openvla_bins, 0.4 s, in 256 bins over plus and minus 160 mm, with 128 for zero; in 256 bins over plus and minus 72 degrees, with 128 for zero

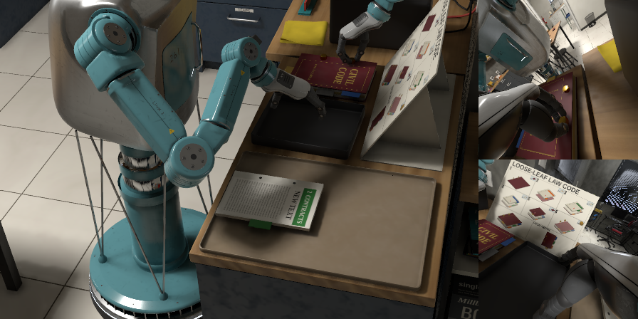R 139 -123 1792, 16 53 83, 94 17 -29, 96, tips 15 -12 123, 21 106 124, 4 106 125. L 312 -281 2063, 5 77 64, 97 -19 16, 10, tips 14 -34 124, 24 -59 125, 7 -59 124. Base. Camera 1143, -5 -78 -63

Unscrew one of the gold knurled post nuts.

128 128 128 128 128 128 255 128 128 128 128 128 128 128 128 128 127 128 129 124 63 75 0 128 128 128 128 128 128 128 128 128 128 128 128
